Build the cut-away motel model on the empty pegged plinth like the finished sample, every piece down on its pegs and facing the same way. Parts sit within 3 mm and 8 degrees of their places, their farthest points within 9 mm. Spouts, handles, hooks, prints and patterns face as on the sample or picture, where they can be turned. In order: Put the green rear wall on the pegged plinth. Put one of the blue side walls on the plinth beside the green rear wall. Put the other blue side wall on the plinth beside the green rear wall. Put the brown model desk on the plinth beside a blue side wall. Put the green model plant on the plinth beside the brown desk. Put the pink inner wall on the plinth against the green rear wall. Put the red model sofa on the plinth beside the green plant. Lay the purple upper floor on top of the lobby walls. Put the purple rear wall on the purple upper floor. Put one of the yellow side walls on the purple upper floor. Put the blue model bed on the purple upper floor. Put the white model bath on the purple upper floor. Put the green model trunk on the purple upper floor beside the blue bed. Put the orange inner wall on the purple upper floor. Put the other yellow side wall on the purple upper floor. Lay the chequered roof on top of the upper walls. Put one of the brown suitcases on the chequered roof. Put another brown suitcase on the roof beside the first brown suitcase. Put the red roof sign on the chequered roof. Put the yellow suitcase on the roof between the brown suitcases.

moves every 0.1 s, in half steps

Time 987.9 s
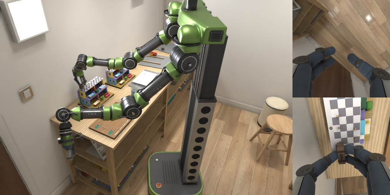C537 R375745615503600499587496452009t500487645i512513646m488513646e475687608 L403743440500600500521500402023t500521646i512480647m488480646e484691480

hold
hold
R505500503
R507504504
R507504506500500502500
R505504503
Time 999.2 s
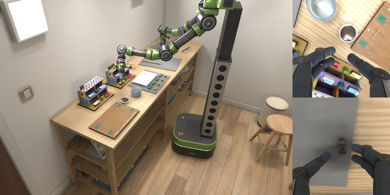C537 R555776884500600500453500412039t500471645i512527646m488527646e601702802 L454742631500600500496500400023t500521646i512480647m488480646e542691649

R498518491t500511500i500488500m500489500
R498532491t500511500i500488500m500488500
R501536496t500508500
R502534499t500507498i500494498m500494498
R502524499t500502500i500497500m500497500
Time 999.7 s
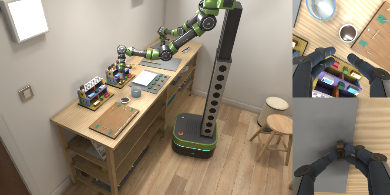C537 R554782883500600500453500412013t500485645i512514646m488515646e599700803 L454742631500600500496500400023t500521646i512480647m488480646e542691649

Rt500505498i500495499m500495499
Rt500516493i500487495m500487495
R502500499t500526485i500479490m500479490
Rt500526486i500479490m500479490
Rt500524487
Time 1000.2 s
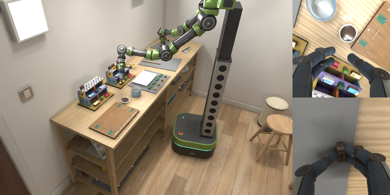C537 R554784883500600500453500412008t500488643i512513646m488513646e599699804 L454742631500600500496500400023t500521646i512480647m488480646e542691649

hold
R500486498
R500466498
R499438498
R499412496
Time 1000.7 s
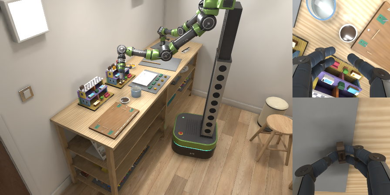C537 R554780883500600500453500412008t500488643i512513646m488513646e600701803 L454742631500600500496500400023t500521646i512480647m488480646e542691649

R499390494500498500500
R498374491
R496368489500494500500
R491364486500492500500
R488366481500490500500
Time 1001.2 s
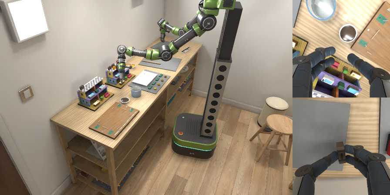C537 R553755881499600501456500410008t500488643i512513646m488513646e602704799 L454742631500600500496500400023t500521646i512480647m488480646e542691649

R483368476498486500500
R477374466498480500500
R468380452499474498500
R462400442500468498500
R457426437500464500500
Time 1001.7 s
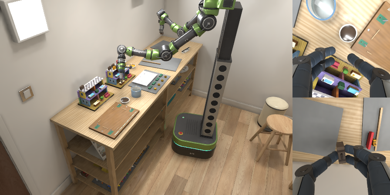C537 R547729874500600500470500405008t500488643i512513646m488513646e598703798 L454742631500600500496500400023t500521646i512480647m488480646e542691649

R460456441500466500500
R469478450500472500500t500523488i500478489m500478489
R480492464500480500500
hold
hold
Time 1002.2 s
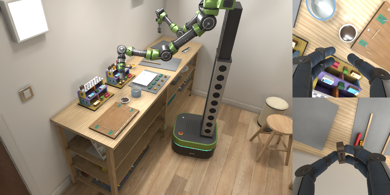C537 R541723864500600501489501401008t500488643i512513646m488513646e597704794 L454742630500600500496500400023t500521646i512480647m488480646e542691649

hold
hold
B501503504
B505513515
B511526532
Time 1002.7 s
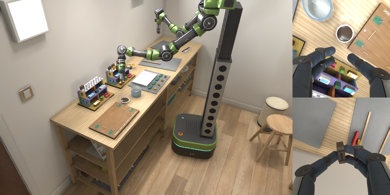C537 R536724860499600500491500400008t500488643i512512646m488513646e595704791 L455741624500600499499499400023t500521646i512480647m488480646e542691646

R496494489500500498500 B516540547
B520550560
B522558568
B523560572
B522558569
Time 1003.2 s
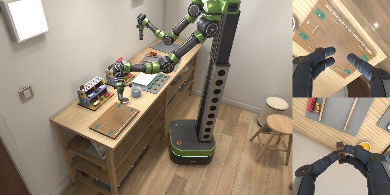C537 R485723804501600501514500401008t500488643i512512646m488513646e561704756 L460743556500600500521500402023t500521646i512480647m488480646e540691602

B520552563
B516543552
B512531539
Rt500522489 B507517522
B505508512
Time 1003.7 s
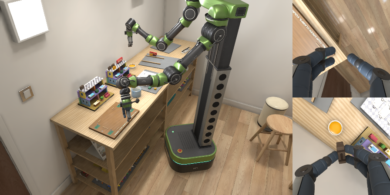C537 R463723765501600501528501404008t500488643i512512646m488513646e542704724 L473743516500600501535501406023t500521646i512480647m488480646e547692569

B509509515
B520519530
B530530546
B538540559
B542546568
